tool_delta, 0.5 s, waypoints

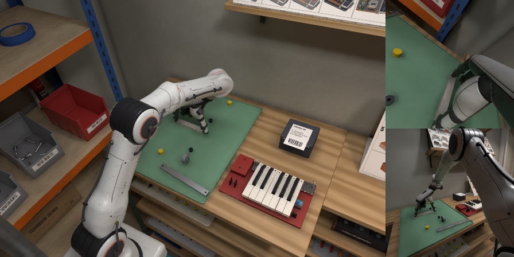R -88 894 899, -2 100 1, -84 -2 54, 92, tips 21 -11 176, 21 143 178, 9 61 96, -14 58 86, -30 57 77. Base. Camera 1801, -6 71 70, 100 9 0

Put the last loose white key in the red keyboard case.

R505479441500499505485t500510502i500490502m500501494r500501496l500502495 B500500500
